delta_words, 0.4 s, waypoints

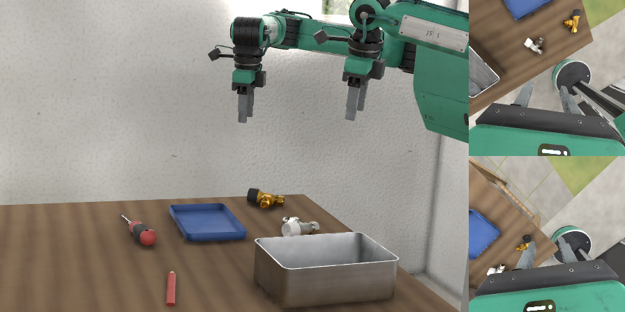R 48 358 1920, 2 100 9, 26 -9 96, 48. L 266 273 1596, -3 98 19, 38 -17 91, 56. Camera 558, 1 24 97, 100 -6 0

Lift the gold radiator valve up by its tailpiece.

R right 28 down 44 near 92 tipaway 5 cw 41 tipleft 5 L left 15 up 3 near 11 tipaway 8 cw 43 tipleft 14
